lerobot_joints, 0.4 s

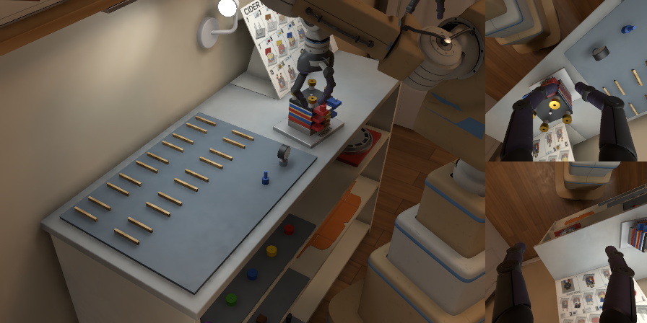R joints 132 10 -115 96 -69 38 84, 387 -134 267, 0 0 -100, 0 100 0, 126, tips 0 -74 146, 0 74 147. L joints 123 42 -121 123 -69 15 64, 337 282 163, 0 -3 -100, 23 97 -3, 27, tips 0 22 146, 0 -22 147. Torso joints 504. Base. Camera -539 1041 871, 67 -42 -62, -53 -85 0
{"right_j1.pos": 132.0, "right_j2.pos": 10.0, "right_j3.pos": -115.5, "right_j4.pos": 95.6, "right_j5.pos": -68.8, "right_j6.pos": 38.2, "right_j7.pos": 83.7, "right_grip.pos": 100, "right_thumb_x.pos": 0.0, "right_thumb_y.pos": -74.4, "right_thumb_z.pos": 146.1, "right_index_x.pos": 0.0, "right_index_y.pos": 73.7, "right_index_z.pos": 146.7, "left_j1.pos": 122.8, "left_j2.pos": 42.3, "left_j3.pos": -121.1, "left_j4.pos": 122.9, "left_j5.pos": -68.5, "left_j6.pos": 14.7, "left_j7.pos": 64.0, "left_grip.pos": 22, "left_thumb_x.pos": 0.0, "left_thumb_y.pos": 22.2, "left_thumb_z.pos": 145.6, "left_index_x.pos": 0.0, "left_index_y.pos": -21.9, "left_index_z.pos": 146.7, "t1.pos": 503.7, "forward.pos": 0.0, "left.pos": 0.0, "turn_left.pos": 0.0}

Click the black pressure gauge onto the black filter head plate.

{"right_j1.pos": 132.0, "right_j2.pos": 9.9, "right_j3.pos": -115.5, "right_j4.pos": 95.5, "right_j5.pos": -68.8, "right_j6.pos": 38.2, "right_j7.pos": 83.6, "right_grip.pos": 100, "right_thumb_x.pos": 0.0, "right_thumb_y.pos": -74.4, "right_thumb_z.pos": 146.1, "right_index_x.pos": 0.0, "right_index_y.pos": 73.6, "right_index_z.pos": 146.8, "left_j1.pos": 121.5, "left_j2.pos": 54.5, "left_j3.pos": -129.3, "left_j4.pos": 122.4, "left_j5.pos": -69.0, "left_j6.pos": 7.0, "left_j7.pos": 6.9, "left_grip.pos": 22, "left_thumb_x.pos": 0.0, "left_thumb_y.pos": 22.3, "left_thumb_z.pos": 145.6, "left_index_x.pos": 0.0, "left_index_y.pos": -22.1, "left_index_z.pos": 146.7, "t1.pos": 503.5, "forward.pos": 0.0, "left.pos": -0.1, "turn_left.pos": 0.0}
